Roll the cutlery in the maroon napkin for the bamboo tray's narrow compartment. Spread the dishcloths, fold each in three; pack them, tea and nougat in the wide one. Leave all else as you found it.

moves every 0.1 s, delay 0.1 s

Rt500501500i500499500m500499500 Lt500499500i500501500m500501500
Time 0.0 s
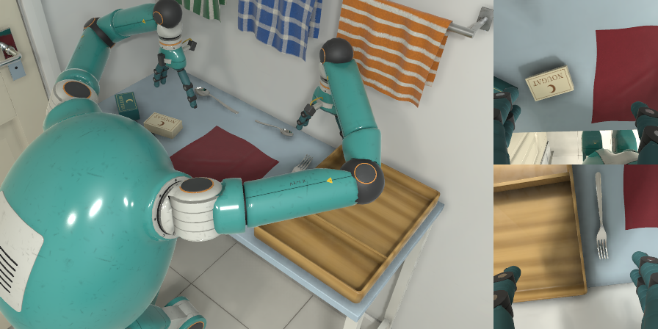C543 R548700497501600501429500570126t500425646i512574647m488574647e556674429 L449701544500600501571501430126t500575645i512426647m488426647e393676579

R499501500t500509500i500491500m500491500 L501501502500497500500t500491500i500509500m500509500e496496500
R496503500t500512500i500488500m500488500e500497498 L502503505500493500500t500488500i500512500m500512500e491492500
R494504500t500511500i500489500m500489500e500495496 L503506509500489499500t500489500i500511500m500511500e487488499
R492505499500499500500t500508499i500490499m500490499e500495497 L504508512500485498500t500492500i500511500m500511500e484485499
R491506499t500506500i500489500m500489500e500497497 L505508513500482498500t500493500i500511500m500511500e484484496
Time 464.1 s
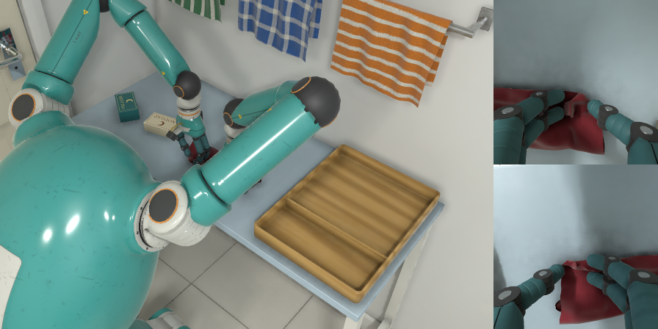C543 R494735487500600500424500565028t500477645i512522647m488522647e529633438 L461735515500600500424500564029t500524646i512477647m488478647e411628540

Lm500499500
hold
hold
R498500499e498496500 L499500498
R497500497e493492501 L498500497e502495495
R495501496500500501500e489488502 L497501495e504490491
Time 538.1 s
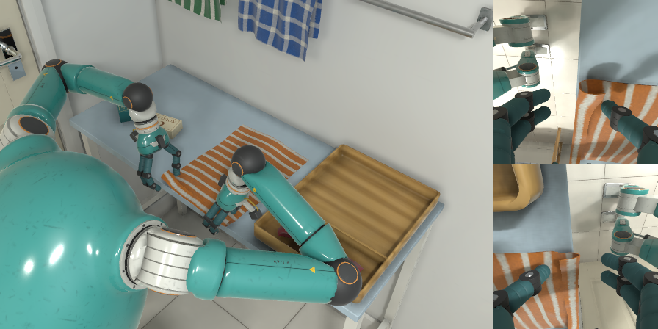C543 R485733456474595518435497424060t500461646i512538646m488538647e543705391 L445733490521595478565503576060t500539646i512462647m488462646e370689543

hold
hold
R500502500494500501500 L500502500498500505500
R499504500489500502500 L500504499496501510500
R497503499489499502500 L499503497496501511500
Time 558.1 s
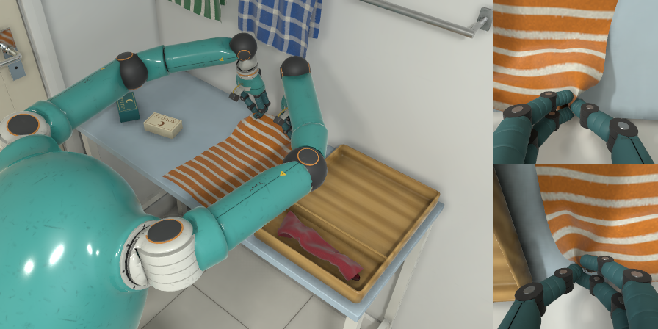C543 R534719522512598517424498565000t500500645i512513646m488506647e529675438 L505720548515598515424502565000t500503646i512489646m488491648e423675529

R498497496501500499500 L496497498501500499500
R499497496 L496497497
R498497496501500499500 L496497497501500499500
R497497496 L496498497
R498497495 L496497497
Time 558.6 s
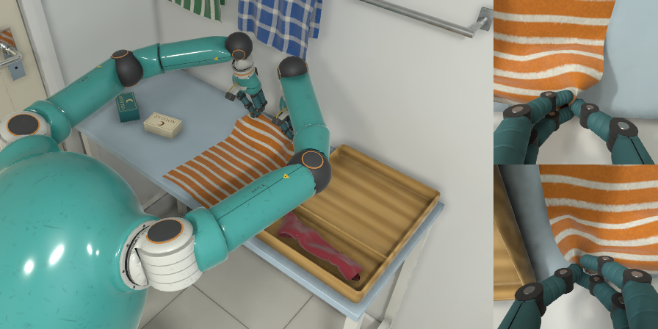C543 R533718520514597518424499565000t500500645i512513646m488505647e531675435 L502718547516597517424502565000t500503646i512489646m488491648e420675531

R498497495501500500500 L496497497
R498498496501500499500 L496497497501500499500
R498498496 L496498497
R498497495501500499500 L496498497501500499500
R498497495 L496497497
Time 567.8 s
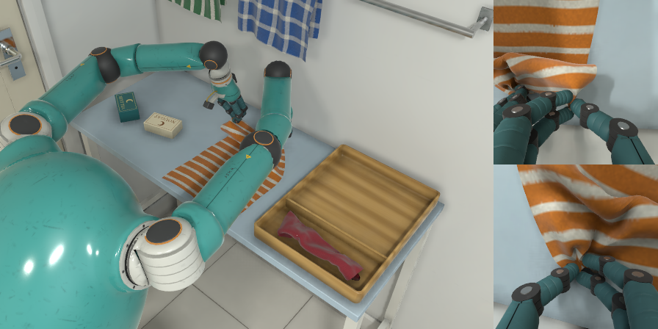C543 R520735534504600506404502526000t500495646i512515647m488507648e507680457 L489720543520596522424501565000t500503646i512489646m488491648e405677539

R500504499t500509496i500496498m500494496
Rt500512495i500494498m500492496
R500504500
hold
R500503500
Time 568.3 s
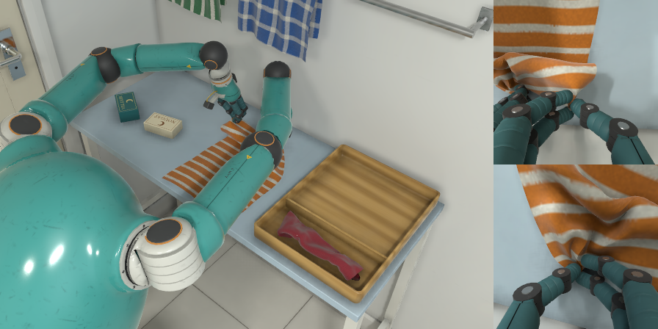C543 R519736534504600506404502527000t500498646i512514646m488506647e507680457 L489720543520596522424501565000t500503646i512489646m488491648e405677539

R500503500
R499504500
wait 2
R499503500
hold
R499504500
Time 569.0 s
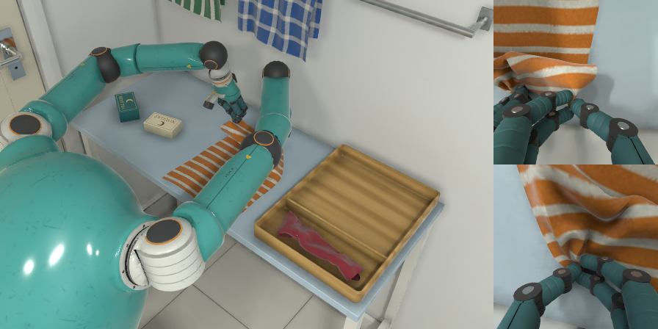C543 R519736534504600506404503527000t500498646i512513646m488506647e507680457 L489720543520596522424501565000t500503646i512489646m488491648e405677539

R499504500
R498504500
hold
R499504500
R499504501
hold
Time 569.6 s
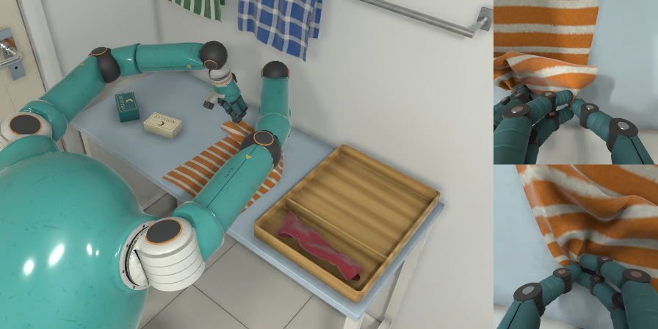C543 R519736535504600506404503527000t500498645i512513646m488506647e507680457 L489720543520596522424501565000t500503646i512489646m488491648e405677539

R499503500
hold
R499504500
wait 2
R500500500t500512494i500493498m500489495
R500496499t500513493
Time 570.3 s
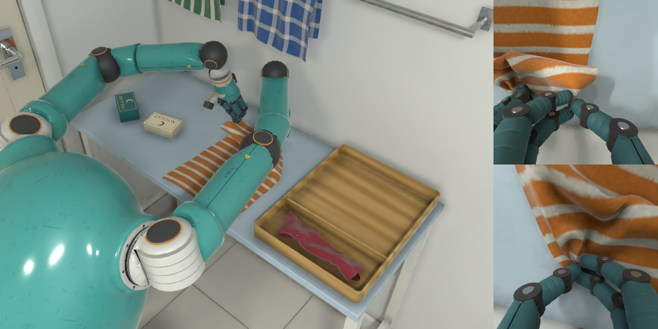C543 R518736535504600506404503527000t500498645i512513646m488506647e506680457 L489720543520596522424501565000t500503646i512489646m488491648e405677539

R500492498i500492497m500488494
R502489496
R504487494
R504488493m500493497
R503492495
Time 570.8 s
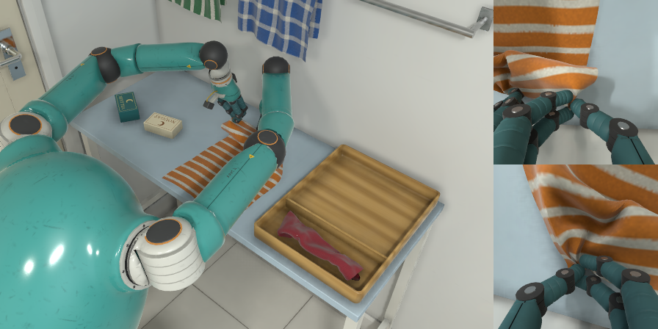C543 R519731533504600505404503527000t500502644i512512646m488501645e509678455 L489720543520596522424501565000t500503646i512489646m488491648e405677539

hold
hold
hold
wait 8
R501498498500501500500 L501500500
R501496496501502499500 L502499500
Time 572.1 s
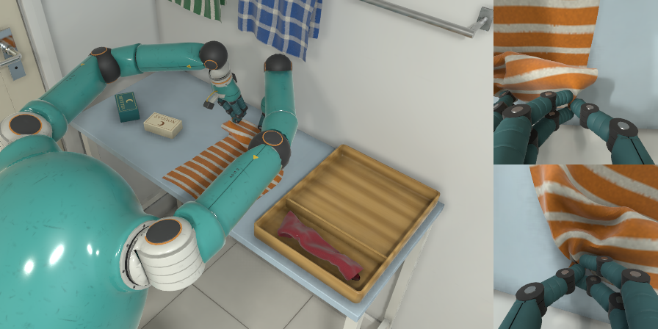C543 R520729532504600505404503527000t500502643i512512646m488501645e511677454 L489720543520596522424501565000t500503646i512489646m488491648e405677539

R502495494502503499500 L503499499
R504493492502504499500 L504499499499501500500
R504492492502504499500 L504499499
R503493492502504499500 L504499499
R503493493501504499500 L504499500
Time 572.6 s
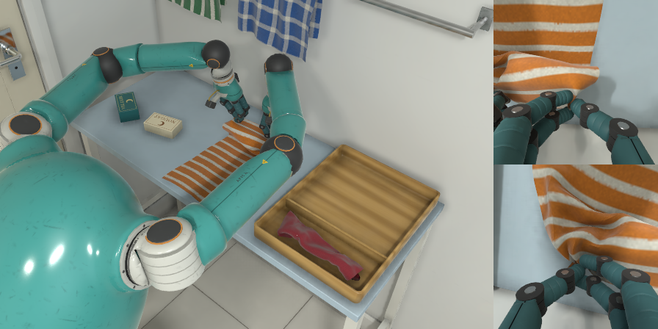C543 R521726529507599508406503533000t500502643i512512646m488501645e518677449 L491719543520596520425502566000t500503646i512489646m488491648e406677538

R503494493501504499500 L503499500
R502495495501503499500 L502499500
R502497496501502499500 L502499499
hold
L500500500
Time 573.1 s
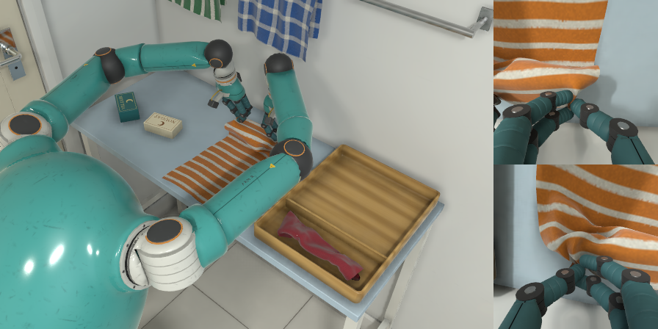C543 R522723525509599511408504539000t500502643i512512646m488501645e523676445 L493719542520596520425502566000t500503646i512489646m488491648e408677537

R500500500
hold
R500499499
R501494493503503499500 L500497498500499500500
R503488486505507498500 L501493496
R502486481507509497500 L500490494501499500500
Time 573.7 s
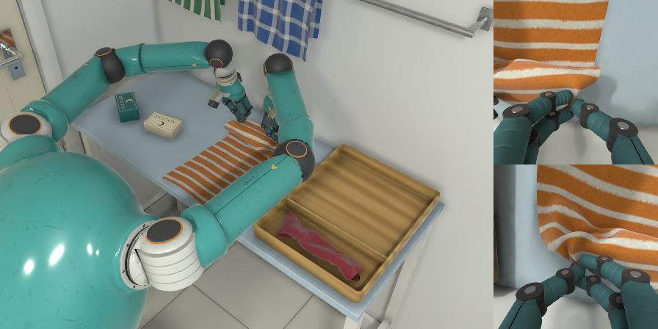C543 R522722524510599512409504541000t500502643i512513646m488501645e525676443 L493718542520596521424502565000t500503646i512489646m488491648e408677537

R500486480508509496500 L498491493502500499500
R497487480508507496500 L496493491503500498500
R494489480507506496500 L495494490503500498500
R493493480506506496500 L492497489503500497500
R491497481506505497500 L490500488503500497500
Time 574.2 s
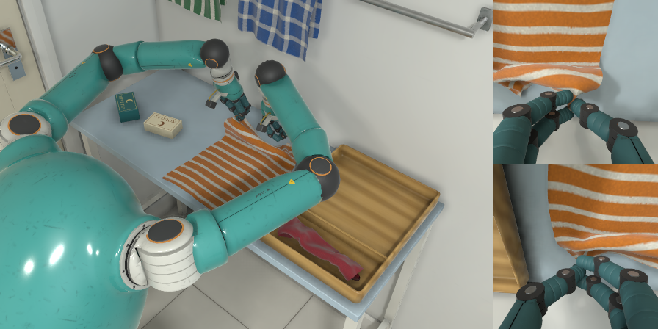C543 R522714514520595525416503554000t500503643i512509644m488501645e535674429 L492714538523594525424501565000t500503646i512489646m488491648e407675538

R488502483505502497500t500503497i500497499m500494497 L489504487503500497500
R487507484503500497500 L489507486503500498500
R487510485503500497500i500496499m500493497 L488510486503500498500
R488512486503500497500t500506496 L488512487503500497500
R489515487503500498500m500493497 L489515488503500497500
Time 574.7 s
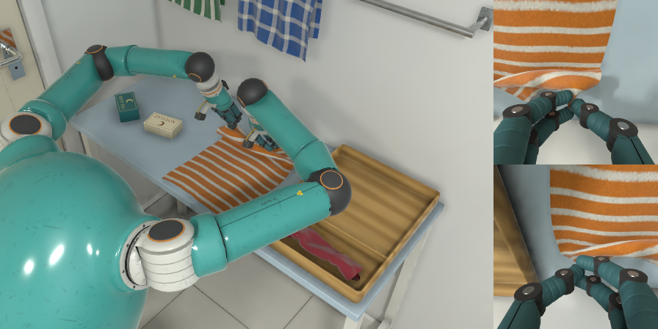C543 R516716504527591533419503558000t500502643i512508644m488501645e539676422 L486716531528591531424501565000t500503646i512489646m488491648e401677540

R490516488503500498500 L491516488503500498500
R491517489 L492517489502500499500
R492517491 L492517491
R493518492 L492518492e496522500
R493517492 L493517492e498529498
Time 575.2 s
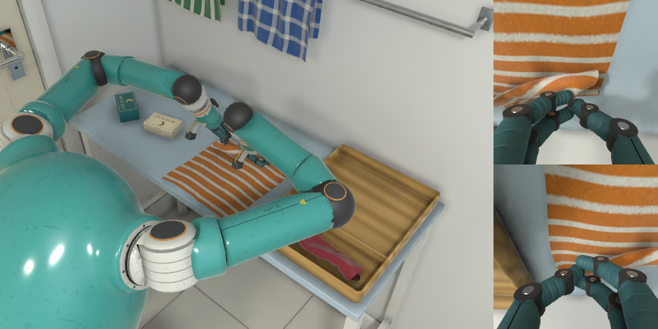C543 R511725498529588536419503558000t500502643i512508645m488500645e541681418 L481725525531588535424501565000t500503646i512489646m488491648e398682541

R494515493500500500500 L494516493e499526497
R496512495 L496513494e498521498
R497507497 L498508497
hold
hold
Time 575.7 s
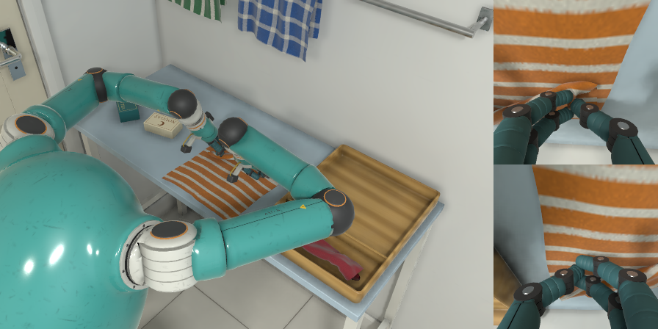C543 R508732495529588536419503558000t500502643i512508645m488500645e541685417 L478732521531589534424501565000t500503646i512489646m488491648e397694540

R504489504498501502500t500505497m500494497
R508480509495503504500t500497500i500503500m500502499
R512481515492503507500t500480503i500513502m500518502
R517486519490503509500t500471503i500521502m500522502
R521493522489503510500t500474503m500527502
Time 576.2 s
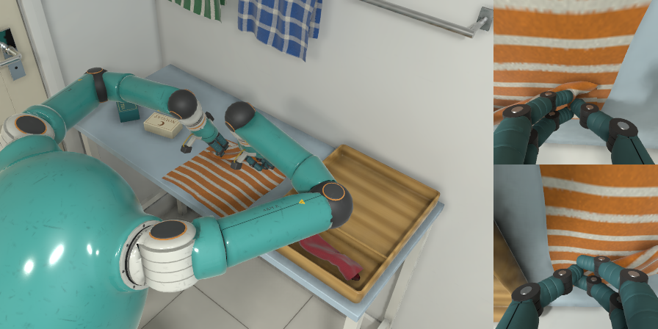C543 R511726498525592529420503561000t500499642i512511645m488502644e540681420 L478732521531589534424501565000t500503646i512489646m488491648e397694540

R523498524489503511500t500483501m500518501
R523499524490503510500t500492500i500505500m500510500
R522500523491502508500
R518500519493502506500
R514500514496501504500
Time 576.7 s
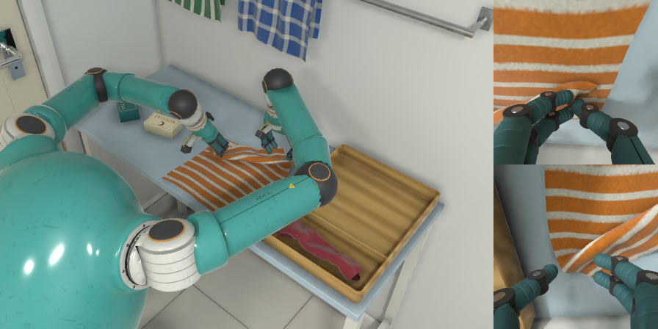C543 R522724511508599508423501564042t500470646i512529647m488529647e533679433 L478733521531589535424501565000t500503646i512489646m488491648e397694540

R508500508498501502500
R503500502
hold
hold
R498498497500496500500t500498500i500501500m500502500 L502498502t500494497
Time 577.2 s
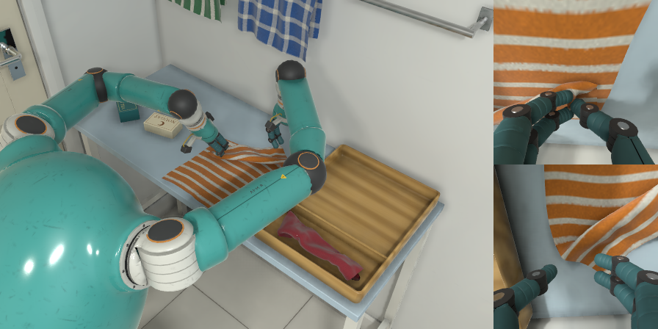C543 R526724514503600503424500565043t500469646i512530647m488529647e529678438 L478732521531589534424501565000t500503646i512489646m488491648e397694540

R495497494500491500500 L504495505499500501500m500507497
R493495491500487500500t500499500 L506492508497500502500t500495497
R491494488499484500500i500501500 L507491510497500502500i500502500
R490494488499483500500 L509492510497500502500t500495498
R490496488499483500500 L509494510497500502500m500506498
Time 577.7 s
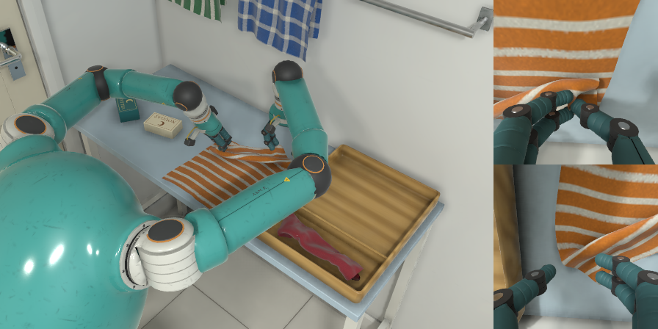C543 R523722510503600503413501550046t500468646i512531647m488531647e531678435 L480730525529590532424501565000t500503646i512489646m488491648e398692540

R491497488499483500500 L509496511497500502500
R490498488499482500500 L509497511497501502500
R490499489499483500500 L509498511497501502500
R490500489499483501500e505497492 L509499511498500502500
R491500489499483501500 L509500512498500503500
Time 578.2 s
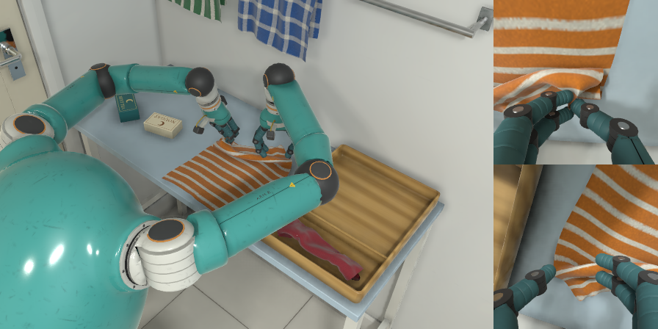C543 R518720504503600503402502519046t500468646i512531647m488531647e534677430 L485728530525593526425502566000t500503646i512489646m488491648e402690539

R491500488499483501500 L509501512497500503500
R490500488499482501500 L510500512497500502500
R491500489499483500500 L510500512498500502500
R491500489499483500500 L510500511498500502500
R491500489499483501500 L509501511497500502500
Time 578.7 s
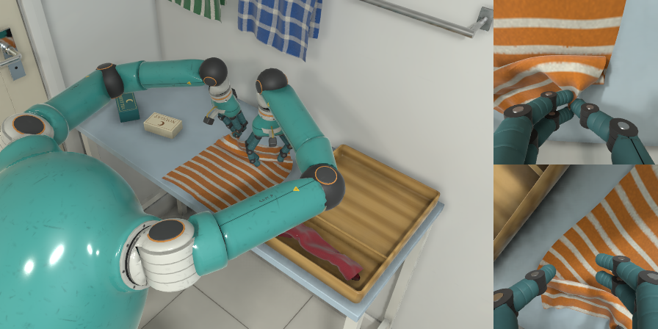C543 R512720497501600502401501485046t500468646i512531647m488531647e537677427 L490728537520596521425502566000t500503646i512489646m488491648e407688537

R491501489499483501500 L509501512497499502500
R492501490499483500500 L509502511498500502500
R492502490499482500500 L509503510498500502500
R491503490500482500500 L509504510498500502500
R491504490500483500500 L509506511498500502500
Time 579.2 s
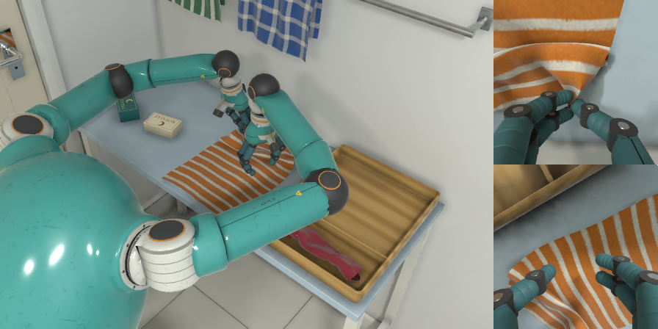C543 R508721491501600500412501453046t500468646i512531647m488531647e538678424 L495729543516597516424502565000t500503646i512489646m488491648e413687535

R492505490500483500500 L509507510
R493505491500485501500 L508506509499500501500
R494505492500486501500 L507506508498500502500
R495504494500489500500 L505505507
R497503496499492500500 L504504505499500501500
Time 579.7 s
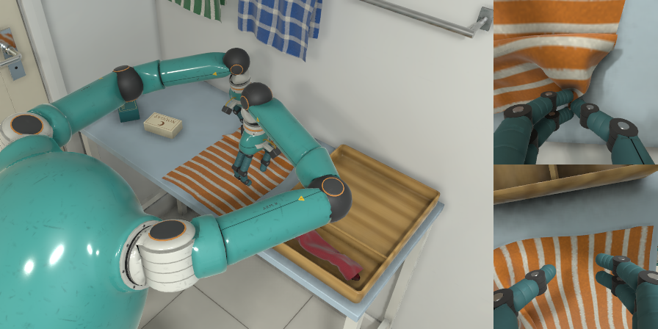C543 R503723486500600501430501429046t500468646i512531647m488531647e540679421 L500732548513599512424502565000t500503646i512489646m488491648e419687531

R498501498
R499501499500499500500 L501501500
hold
hold
hold
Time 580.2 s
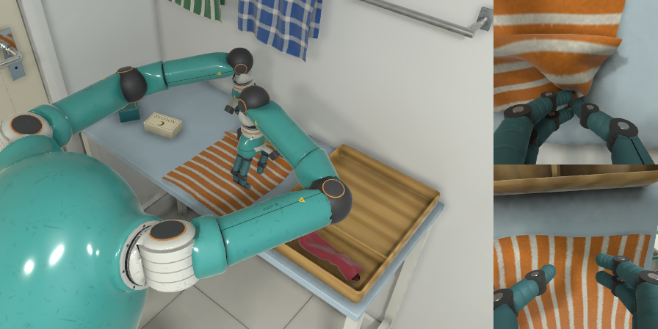C543 R502724485500600501436501424046t500468646i512531647m488531647e540680421 L501733549512599511424502565000t500503646i512489646m488491648e421686530

L500499500t500496498
L500498500t500504499i500496500m500499499
L500497500t500518500i500487500m500487499
L500497500t500527500i500481500m500479499
L500497500t500524500i500484501m500480500
L500497500
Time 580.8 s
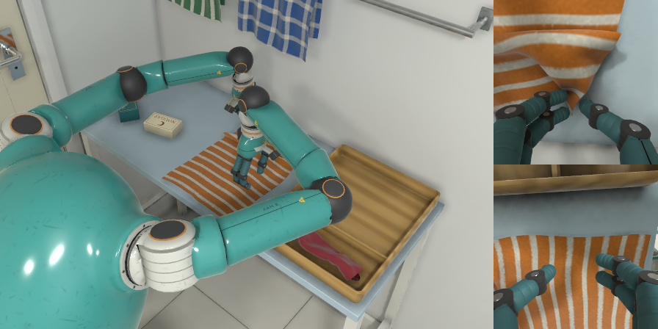C543 R502724485500600501435501424046t500468646i512531647m488531647e540680421 L501732549512599511424502565020t500518646i512479646m488482647e421686530

hold
Li500498500
Lt500501500
hold
hold
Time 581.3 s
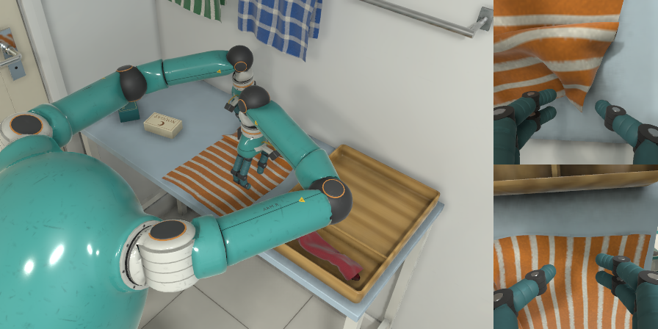C543 R502724485500600501435501424046t500468646i512531647m488531647e540680421 L501731549512599511424502565046t500532646i512469647m488469647e421686530

hold
hold
L497488498500503502500
R500501500 L494477495500507503500
R499502501 L492478492500511504500
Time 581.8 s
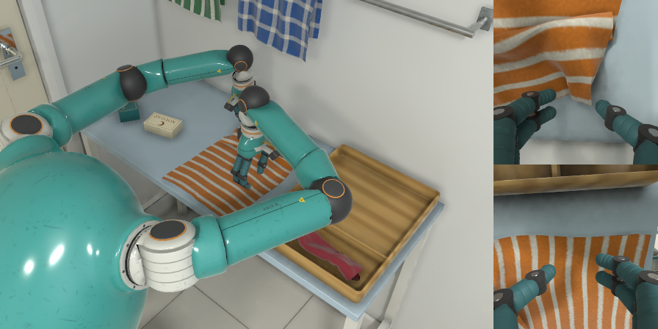C543 R502724485500600501435501424046t500468646i512531647m488531647e540680421 L500730549511599511425501566046t500532646i512469647m488469647e422684530

R498504501 L489487490499515504500
R499504501 L488493489499517503500
R499503501499500500500 L488496488499517503500
R499503500 L487498487500517503500
R499503500 L487498486500518502500
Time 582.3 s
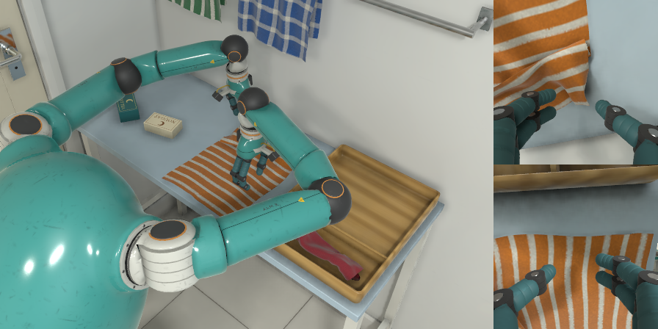C543 R502726486500600500435500424046t500468646i512531647m488531647e539681421 L494722543507599508446497584046t500532646i512469647m488469647e418681533

R500504500500501501500 L487498487499518502500
R500503501 L487499486499517503500
R500503501 L487499486500517503500
R499503500 L487499486500517502500e490494505
R499503500 L487500486499517502500e489491505
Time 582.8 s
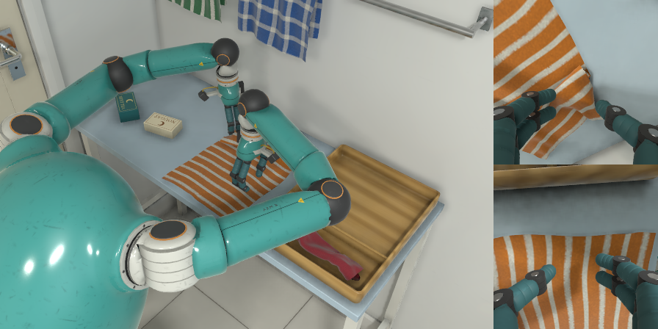C543 R501728486499600500435499424046t500468646i512531647m488531647e539682422 L487721535505600506478496597046t500532646i512469647m488469647e412682536

R499503501 L487501486499518502500e489493505
R500504500 L487502486499518502500
R500504500 L488502486499517502500
R500503500 L488503486499517502500
R500504500 L487505486499517502500
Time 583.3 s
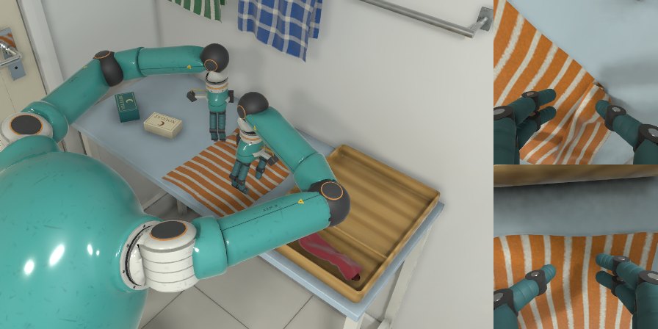C543 R501730486499600500435499424046t500468646i512531647m488531647e539683422 L480722527503600503512496599046t500532646i512469647m488469647e406680538

R500504500 L487506487499517501500
R500504500 L488506487499517501500
R500503500 L489507486499518502500
R500503500 L489509487499518502500
R500503500 L490514488499516501500
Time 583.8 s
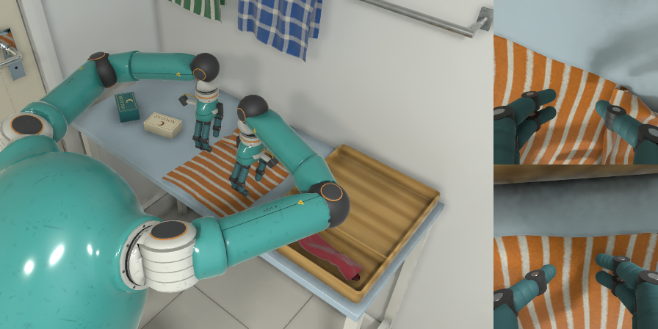C543 R501731486499600500435499424046t500468646i512531647m488531647e539684421 L473725520501600501544499590046t500532646i512469647m488469647e402682540

R499503500 L491517489499514500500
R500502500 L493516492499511500500
R500502500 L495513495500507500500
L498508497500504501500
hold
